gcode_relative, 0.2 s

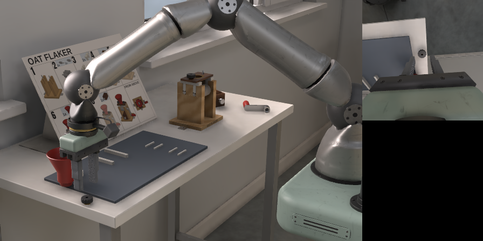R 511 405 58, 0 0 -100, 0 100 0, 40. Camera -352 1343 647, 51 -79 -33, -84 -55 1

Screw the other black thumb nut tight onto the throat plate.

G91 G1 X1.2 Y-1.0 Z-15.6
